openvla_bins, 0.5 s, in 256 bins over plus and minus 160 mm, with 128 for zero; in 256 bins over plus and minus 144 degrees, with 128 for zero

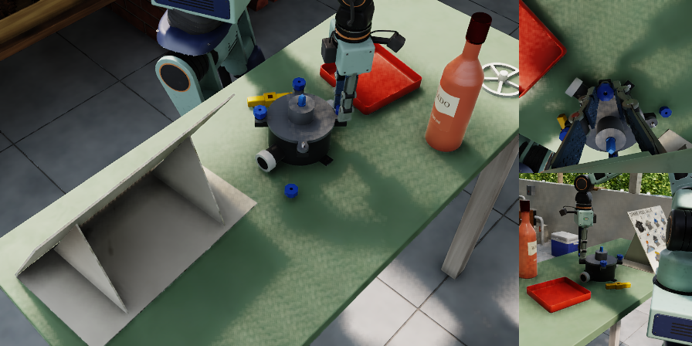R 166 -135 1269, 0 64 77, 16 76 -63, 26. Camera 992, 0 -64 -77

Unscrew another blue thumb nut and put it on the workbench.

128 128 128 128 96 90 35
